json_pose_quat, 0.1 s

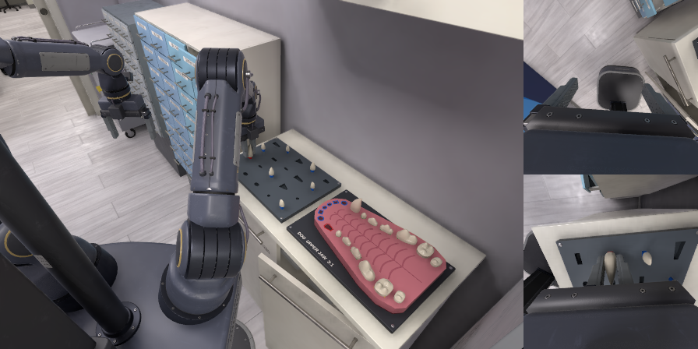R 570 -192 814, 0 -1 -100, 67 -74 0, 19. L 456 134 955, 0 0 -100, 0 -100 0, 110. Base. Camera -257 -352 1454, 74 11 -66, 11 -99 -4
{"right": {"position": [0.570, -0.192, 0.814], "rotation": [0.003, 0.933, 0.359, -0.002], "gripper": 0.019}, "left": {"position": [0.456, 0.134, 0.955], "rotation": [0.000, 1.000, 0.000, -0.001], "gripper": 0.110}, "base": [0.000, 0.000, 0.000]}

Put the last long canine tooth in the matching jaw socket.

{"right": {"gripper": 0.000}, "left": {"rotation": [0.000, 1.000, 0.000, 0.000]}}
